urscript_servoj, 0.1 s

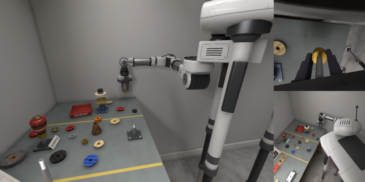R joints 60 98 -89 97 -82 90 -112, 758 -104 96, 0 0 -100, -53 -85 0, 31. Torso joints 635. Base. Camera 192 670 421, 48 -81 -33, -87 -50 -2
servoj([1.0507, 1.7060, -1.5531, 1.6908, -1.4327, 1.5688, -1.9469])
rq_move(184)
set_torso([0.635])
set_base([0.000, 0.000, 0.0000])

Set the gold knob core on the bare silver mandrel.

servoj([1.0553, 1.7445, -1.4946, 1.7893, -1.3826, 1.6122, -2.0274])
rq_move(212)
set_base([0.000, 0.000, -0.0001])
